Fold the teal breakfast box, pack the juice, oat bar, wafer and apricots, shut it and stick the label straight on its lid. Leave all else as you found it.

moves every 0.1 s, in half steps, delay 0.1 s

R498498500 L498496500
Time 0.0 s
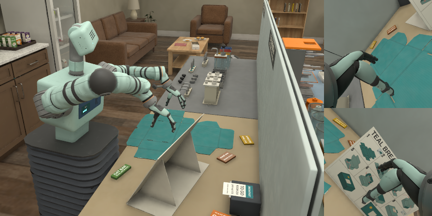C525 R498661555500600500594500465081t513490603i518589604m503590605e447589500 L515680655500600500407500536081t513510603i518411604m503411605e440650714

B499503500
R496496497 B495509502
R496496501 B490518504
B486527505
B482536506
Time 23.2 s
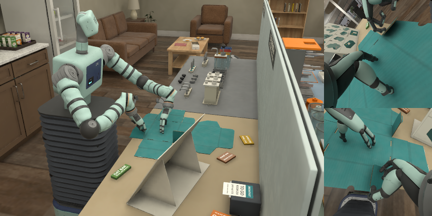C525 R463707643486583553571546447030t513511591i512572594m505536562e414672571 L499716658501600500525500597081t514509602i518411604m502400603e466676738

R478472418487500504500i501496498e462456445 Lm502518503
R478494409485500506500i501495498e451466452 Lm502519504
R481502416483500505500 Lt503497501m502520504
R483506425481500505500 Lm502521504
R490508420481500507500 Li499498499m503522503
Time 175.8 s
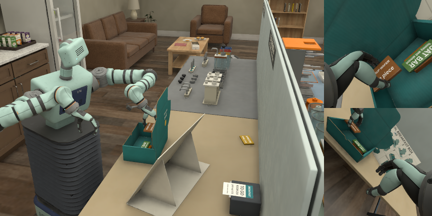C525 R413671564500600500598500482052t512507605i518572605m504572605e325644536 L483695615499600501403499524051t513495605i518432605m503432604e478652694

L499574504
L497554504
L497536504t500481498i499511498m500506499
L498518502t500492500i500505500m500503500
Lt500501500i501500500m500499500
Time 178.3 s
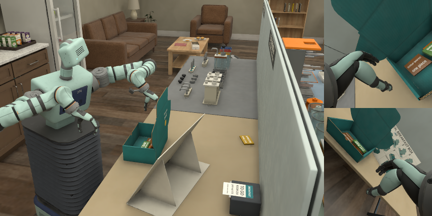C525 R413671564500600500598500482052t512507605i518572605m504572605e325644536 L485679641500600499403500524070t513502605i518420605m503419606e477641718

L534498607502498500500
L538500605502496500500i500499500
L552500597502490500500
L566500585500484500500t499501500i500499500m500499500
L581502567500476500500i500499500
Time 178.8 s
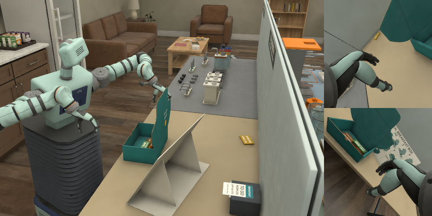C525 R413671564500600500598500482052t512507605i518572605m504572605e325644536 L498679668500600499402500519070t513502605i518419605m503419606e464638746

L594502549502470500500t500501500i500499500m500498500
L602504534502464498500t500501500i500499500
L606506523500462498500t500501500i500499500
L595504517500466498500t500501500i500499500
L577502512500470498500t500501500
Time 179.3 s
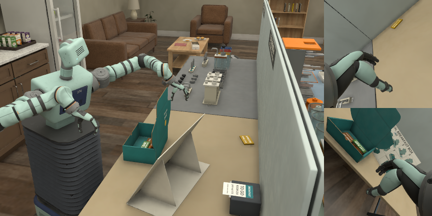C525 R413671564500600500598500482052t512507605i518572605m504572605e325644536 L525681679499600499401499489074t513504605i518417605m503417606e466640745

L547500507501480496500
L516498500
hold
hold
hold
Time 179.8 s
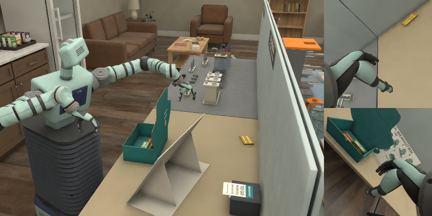C525 R413671564500600500598500482052t512507605i518572605m504572605e325644536 L534681680500600500403500477075t513505605i518417605m503417606e470643739

hold
hold
L500496498
hold
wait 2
B503503498
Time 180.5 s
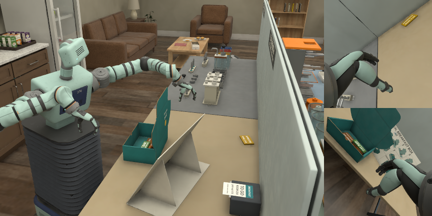C525 R413671564500600500598500482052t512507605i518572605m504572605e325644536 L534681680500600500403500477075t513505605i518417605m503417606e470643738

B511509494
B521517490
B530525485
B538531481
L503502505 B544535478
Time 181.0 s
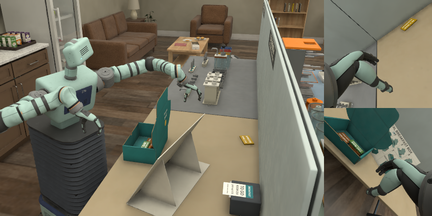C525 R420671562501600500598499479052t512507605i518572605m504572605e332645537 L544680674501600500402501480075t513505605i518417605m503417606e483644735

B548538477
B549538476
B547537476
B544535478
B538531482
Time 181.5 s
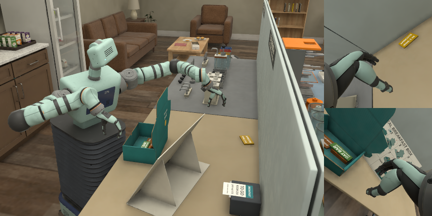C525 R443671557500600500595500470052t512507605i518572605m504572605e352644540 L577682658500600500401500489075t513505605i518417605m503417606e520643723

B531525485
B522518489
B512510494
hold
hold
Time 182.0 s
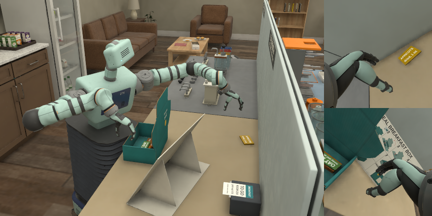C525 R457671553500600500594500465052t512507605i518572605m504572605e364644541 L596682647500600500400500494075t513505605i518417605m503417606e542643716

hold
hold
hold
L514518478t500499500
L525534455i500501500m500499499
